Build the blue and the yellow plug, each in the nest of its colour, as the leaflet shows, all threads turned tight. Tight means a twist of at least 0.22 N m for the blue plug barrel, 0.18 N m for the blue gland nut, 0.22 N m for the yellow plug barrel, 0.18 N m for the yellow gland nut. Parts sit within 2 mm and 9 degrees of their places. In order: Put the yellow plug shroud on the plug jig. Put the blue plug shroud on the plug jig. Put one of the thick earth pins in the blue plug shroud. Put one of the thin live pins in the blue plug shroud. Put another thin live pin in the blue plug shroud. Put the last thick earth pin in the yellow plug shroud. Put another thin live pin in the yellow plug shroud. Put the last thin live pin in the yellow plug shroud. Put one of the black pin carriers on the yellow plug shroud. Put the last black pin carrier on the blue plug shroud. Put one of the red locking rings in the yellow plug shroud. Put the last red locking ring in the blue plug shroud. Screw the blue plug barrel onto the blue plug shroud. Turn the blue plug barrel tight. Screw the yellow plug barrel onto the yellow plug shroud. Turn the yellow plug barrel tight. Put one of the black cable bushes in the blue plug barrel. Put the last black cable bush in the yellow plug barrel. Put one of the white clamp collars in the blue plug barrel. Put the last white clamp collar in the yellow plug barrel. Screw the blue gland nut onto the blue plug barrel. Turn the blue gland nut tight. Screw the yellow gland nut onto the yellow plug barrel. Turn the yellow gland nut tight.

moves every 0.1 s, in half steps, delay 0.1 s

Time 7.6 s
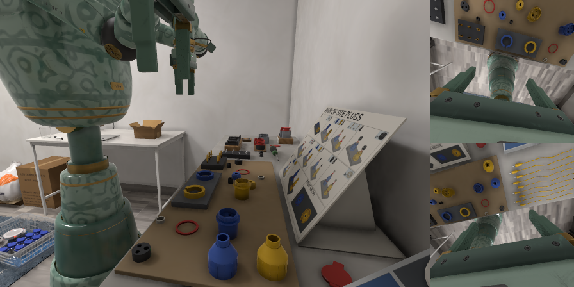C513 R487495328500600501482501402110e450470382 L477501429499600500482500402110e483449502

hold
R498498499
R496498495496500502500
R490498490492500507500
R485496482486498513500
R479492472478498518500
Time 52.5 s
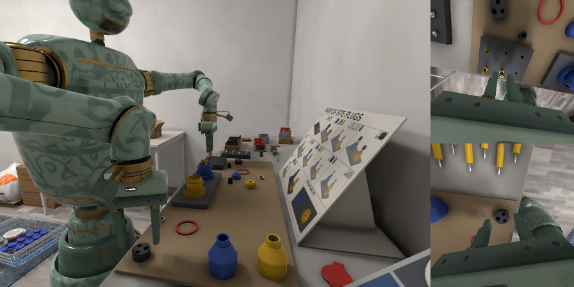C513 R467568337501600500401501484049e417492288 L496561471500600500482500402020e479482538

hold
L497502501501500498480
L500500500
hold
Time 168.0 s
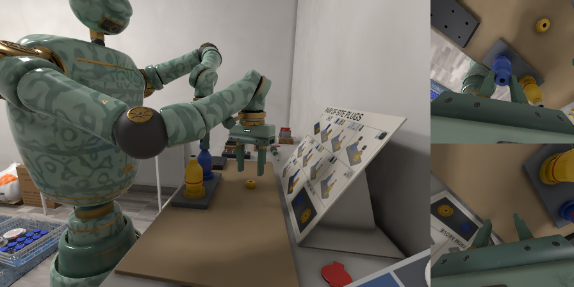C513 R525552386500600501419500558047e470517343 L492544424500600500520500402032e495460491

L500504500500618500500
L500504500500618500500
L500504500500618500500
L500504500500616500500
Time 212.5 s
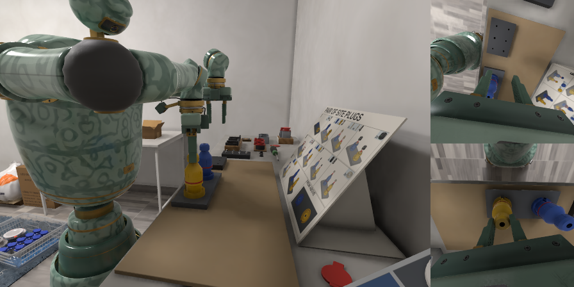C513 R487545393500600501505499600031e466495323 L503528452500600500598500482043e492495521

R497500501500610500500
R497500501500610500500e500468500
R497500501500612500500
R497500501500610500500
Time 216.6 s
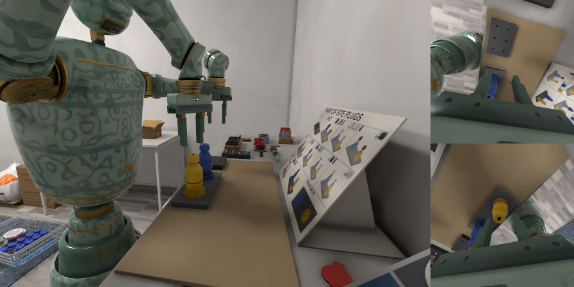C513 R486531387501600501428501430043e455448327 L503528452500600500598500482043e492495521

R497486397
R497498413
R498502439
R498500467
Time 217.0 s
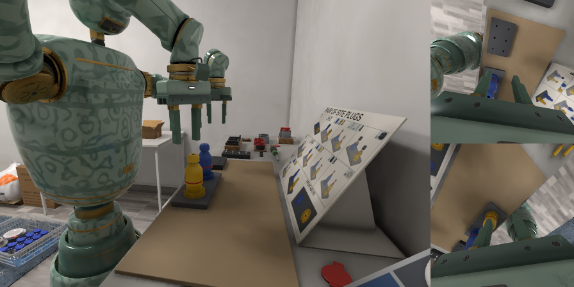C513 R486527367500600501428501431043e443451312 L503528452500600500598500482043e492495521

hold
R499500497
hold
hold
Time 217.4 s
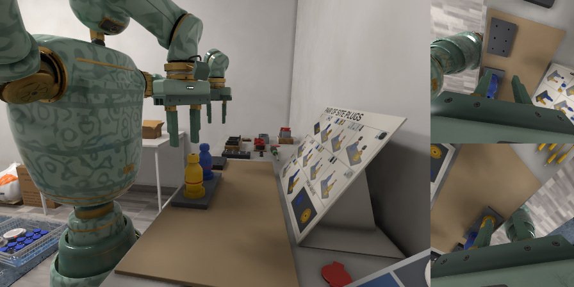C513 R486527363500600501428501430043e441452309 L503528452500600500598500482043e492495521

hold
hold
hold
hold
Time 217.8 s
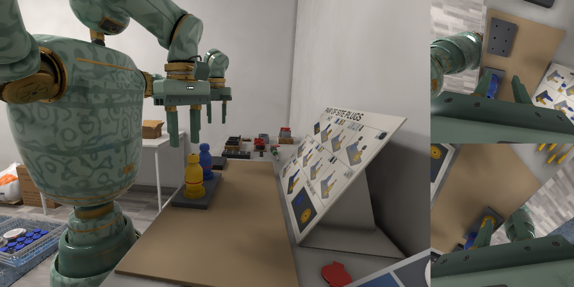C513 R486527363500600501428500431043e441452309 L503528452500600500598500482043e492495521

hold
hold
hold
hold
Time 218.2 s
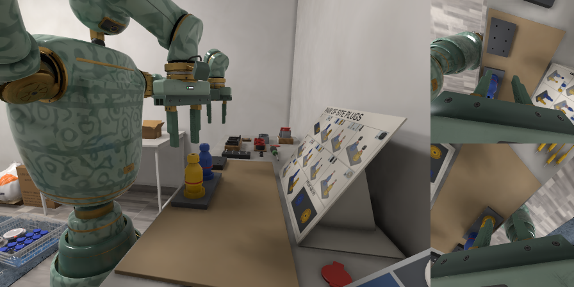C513 R486527363500600501428500431043e441452309 L503528452500600500598500482043e492495521

done
